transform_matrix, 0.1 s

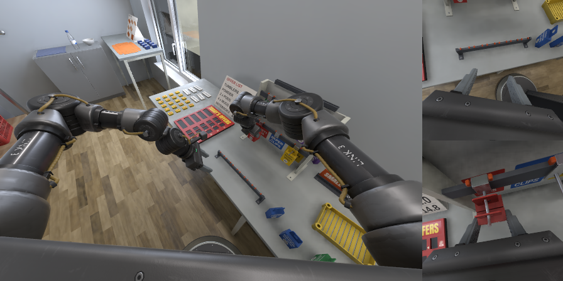R 706 -204 111, 37 -43 -82, -77 -64 -1, 53. L 452 40 171, 15 -55 -82, -97 -26 0, 66. Base. Camera 128 5 693, 65 4 -76, 6 -100 0
right matrix: 0.523 -0.770 0.366 0.706 -0.635 -0.639 -0.434 -0.204 0.568 -0.005 -0.823 0.111; gripper: 0.053
left matrix: 0.212 -0.965 0.154 0.452 -0.791 -0.262 -0.553 0.040 0.574 -0.004 -0.819 0.171; gripper: 0.066
base: 0.000 0.000 0.000

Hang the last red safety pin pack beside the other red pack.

right matrix: 0.523 -0.770 0.366 0.707 -0.636 -0.639 -0.434 -0.204 0.568 -0.006 -0.823 0.111; gripper: 0.066
left matrix: 0.212 -0.965 0.154 0.453 -0.791 -0.262 -0.552 0.040 0.573 -0.004 -0.819 0.171
